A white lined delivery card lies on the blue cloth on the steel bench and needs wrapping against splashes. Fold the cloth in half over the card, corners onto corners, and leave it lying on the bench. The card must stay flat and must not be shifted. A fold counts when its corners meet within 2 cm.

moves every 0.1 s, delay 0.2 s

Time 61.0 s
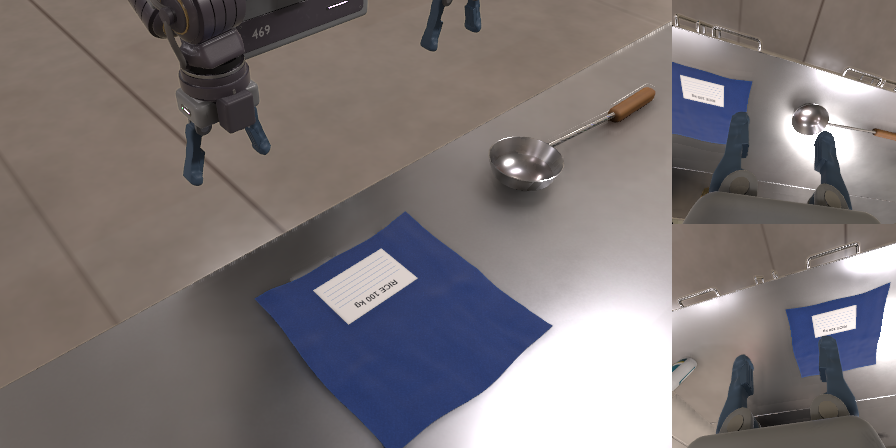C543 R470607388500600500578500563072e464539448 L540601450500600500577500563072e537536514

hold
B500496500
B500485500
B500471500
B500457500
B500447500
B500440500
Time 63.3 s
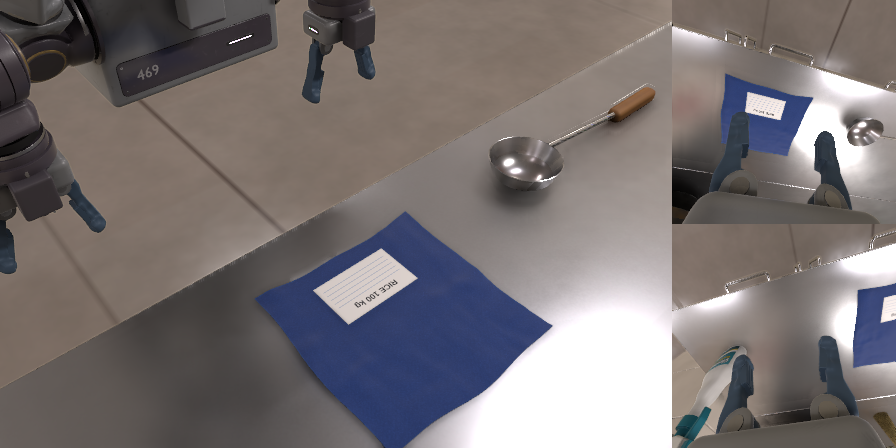C543 R431607356500600500578500563072e425539416 L502601418500600500577500563072e499536482

R519505496497519496494 L513505489496482497494
R527508494495527494500 L519509485493474497500
R534510492495534492495 L524512482492467497495
R541514490495541490500 L529517478489460498500
R546517489495546488495 L532520475487455498495
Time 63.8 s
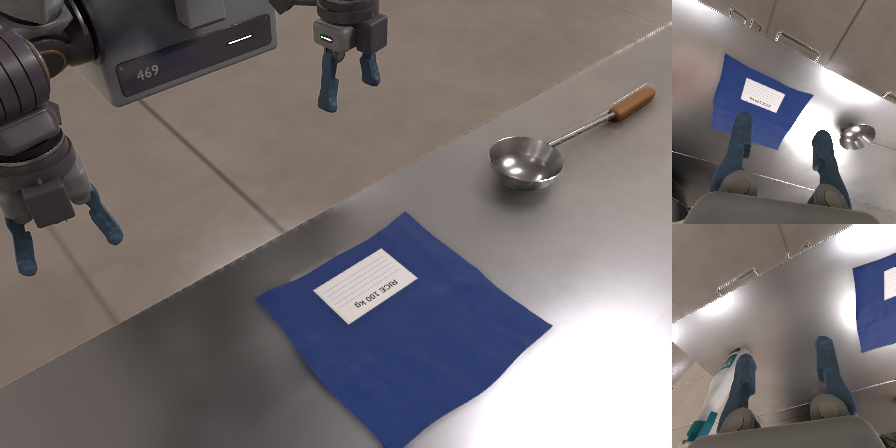C543 R437608355503600496589499545066e425539416 L506602415503600496563501578066e500538480

R550520488495548485500 L535523473484452499500
R551522488496549483495 L536525473483451501495
R551523488498549481500 L536526473482451503500
R551524488500549480494 L536527472481452505494
R551525488502548478500 L536528472479453506500
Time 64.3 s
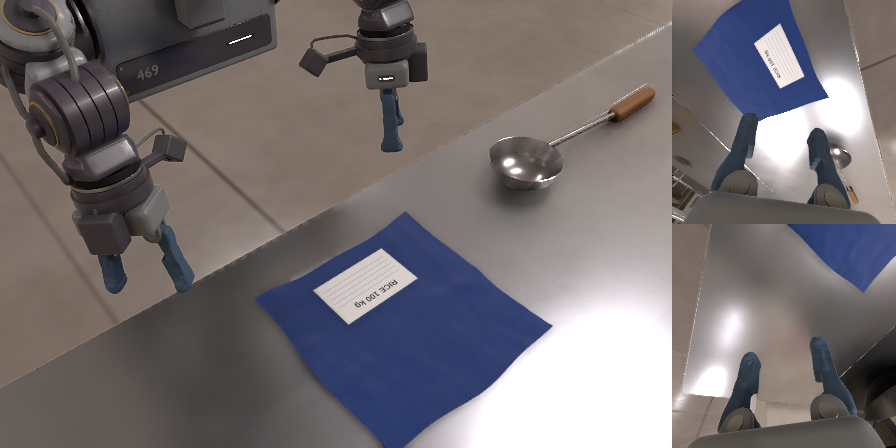C543 R459617350516597482594480474052e429542414 L521612403513597480495520598052e511547473

R552526488503548477495e514519485 L536530472478453508495
R552527489504547475500e515522484 L536531473477454510500
R552528489505546474500e516525483 L535532473476455512500
R551529488507545472500e515528481 L535532473476456514500
R551529488509544471500 L535533472475457516500
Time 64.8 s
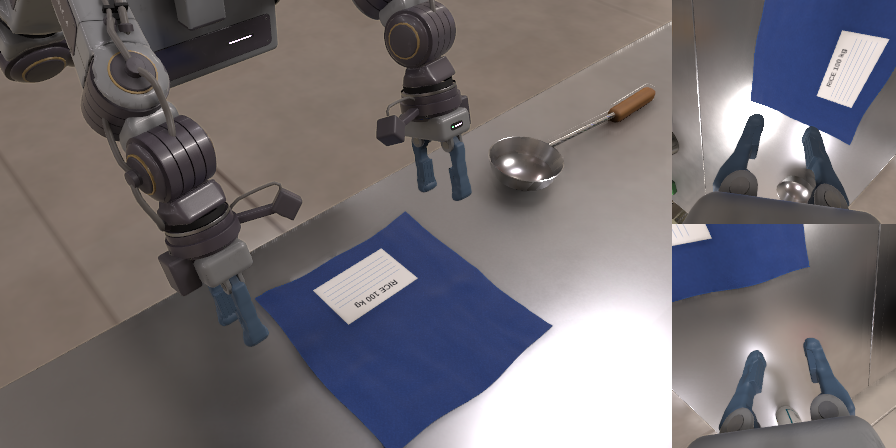C543 R479627345528592471551460423043e434549408 L535624393521592466437540567043e519557468

R551530488510543470500 L536534472474458518500
R550530489512541470500 L535534473474459519500
R547528490512538471500 L533532475475463519500
R542526491512533472500e508546482 L530529478477467518500
R535522492510527476500e505545483 L525525481480473516500
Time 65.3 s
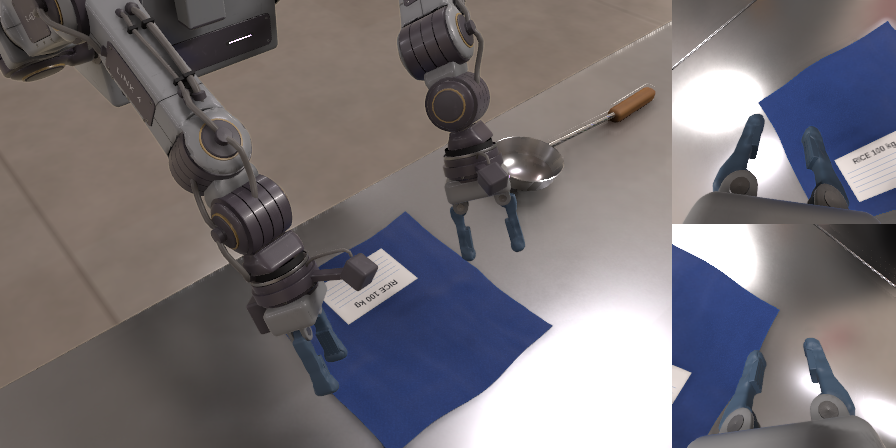C543 R501640340541582460477467408043e440563399 L550638381527582450405532500043e528574464

R527518493509522480500e501540486 L520521485483479513500
R518512494506515486500e502530492 L514514489488485509500
R511508496504510491500e501521495 L509509493492491506500
R506505498502505495500e502512498 L504505496496495503500
Re500505499
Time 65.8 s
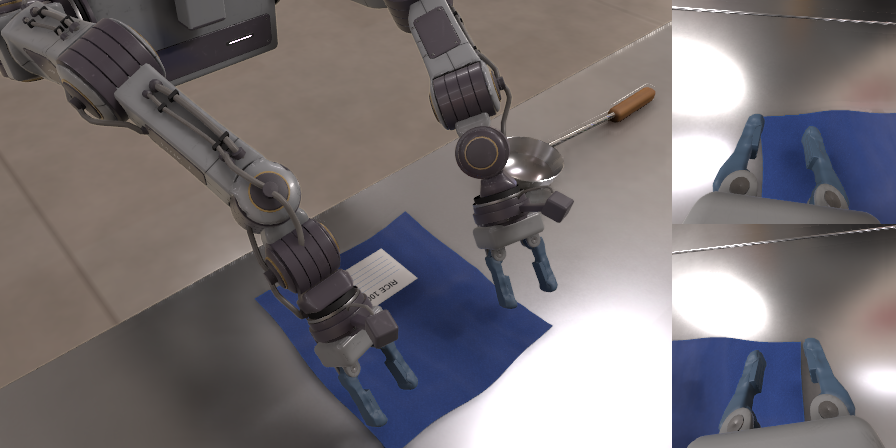C543 R517649337551573454435497424043e443583393 L561649373532573440410503456043e528591461

hold
L500499500499500500500
hold
hold
L500500500
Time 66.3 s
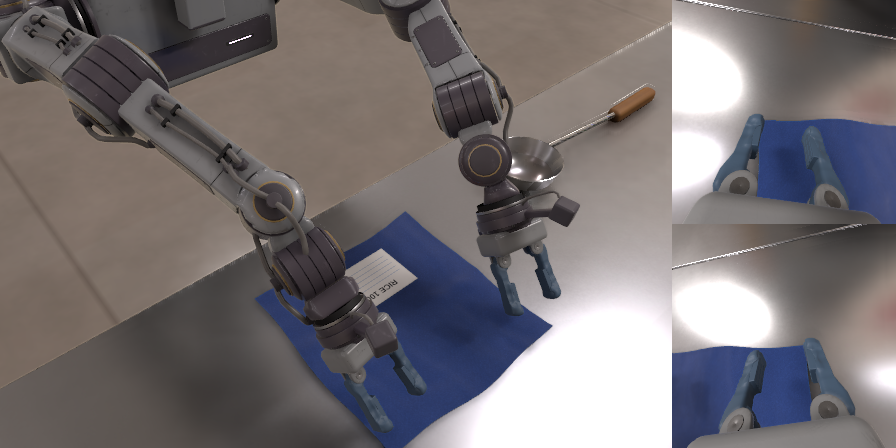C543 R517650337552572453432500426043e443584393 L562650372532572439411500453043e528592461

R500501499 L500502499
R504509500 L500509496
R508517500 L500517494
R509522500499500499500 L500522493499500500500
R508522500e506530503 L500522494498500499500
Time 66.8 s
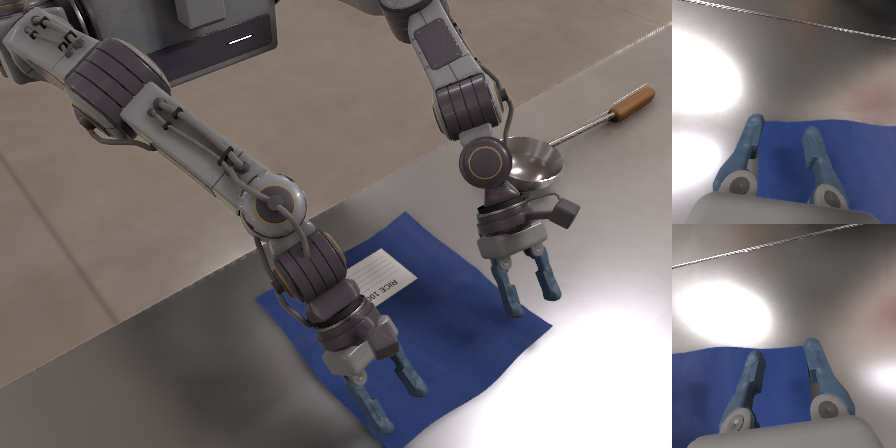C543 R518651336551572453433500426043e443585393 L562651372532572438411500454043e528592460

R506519500498500498500 L501520496
R504517500 L500517497498500499500
R502512500 L500512498
R501509500499500499500 L500509499499500499500
R500505500
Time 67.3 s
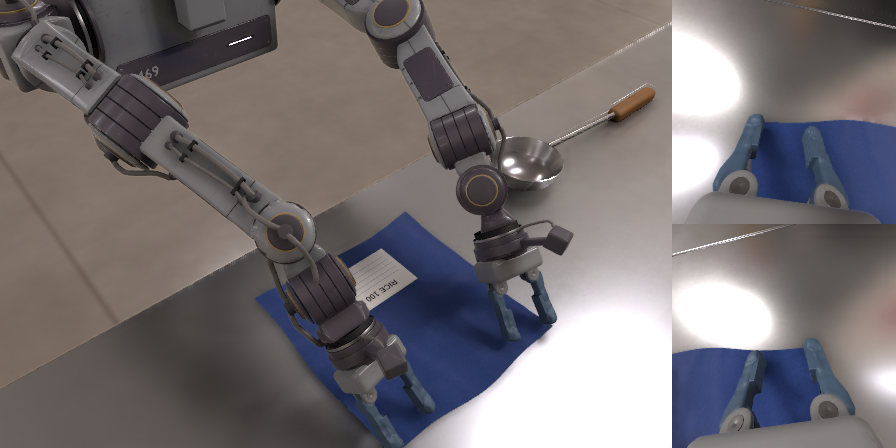C543 R521660336553570452433500426043e446596395 L562660370533570437411500454043e523601457

L500503500
hold
L499502501500500500497
L500502501500500500496
L500502501500500500509
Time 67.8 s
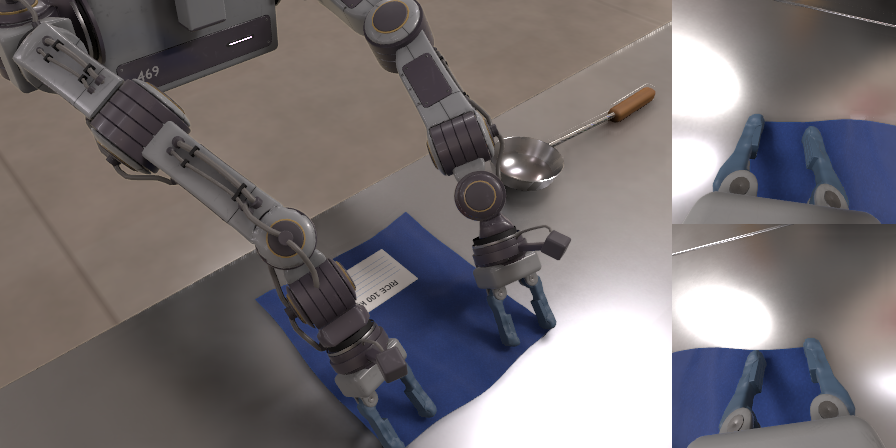C543 R521661336553569451433500426043e446598395 L562661369533569436411500454043e523602457

hold
R499504501500500500497
R499504501500500500496
R499504501501500501509
R498504501501500501500
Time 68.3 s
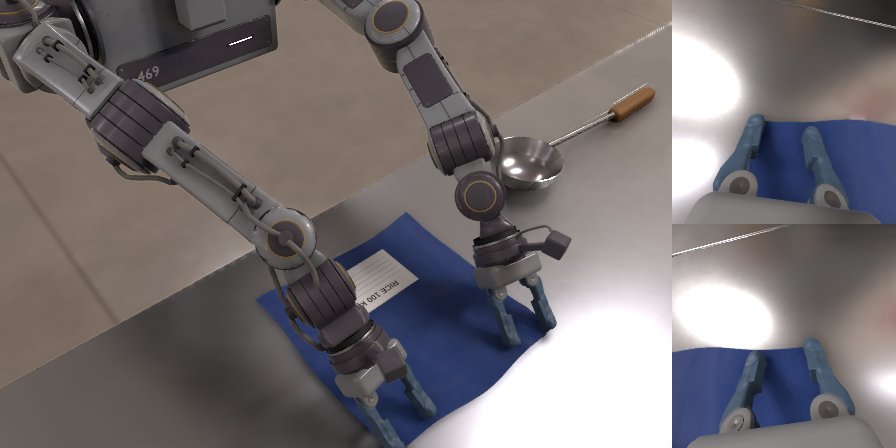C543 R522661336554569451433500426041e446598395 L562661369533569436411500454042e523602457

hold
hold
R498503503500500501490 L498502502501500500490
R498502505500500501490 L496503502501500500490
R498502507501500500490 L494503502501500500490
R498502509501500500490 L492503503501500500490
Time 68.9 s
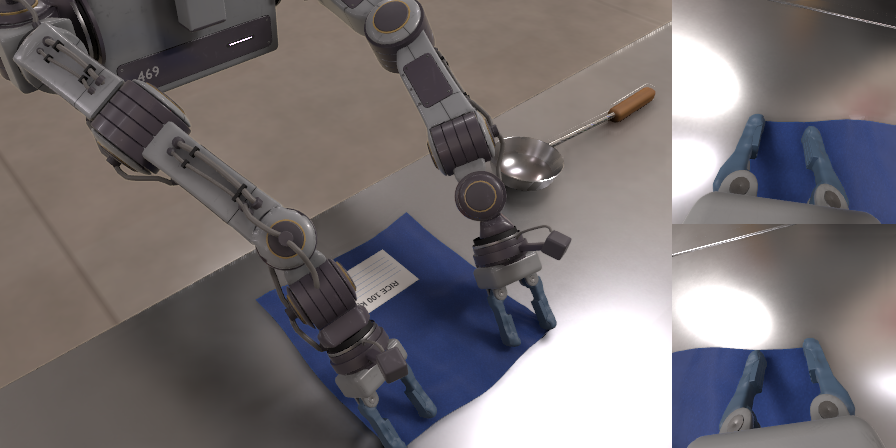C543 R522661336553569451433500426041e446598395 L562661369533569436411500454041e523602457

R499502510501500500490 L492503504501500500490
R500503511500500501490 L491503503501500500490
R500503510500500501490 L491503503500500500490
R500503510501500501490 L491503502500500500490
R500503510501500500490 L491503502501500500491
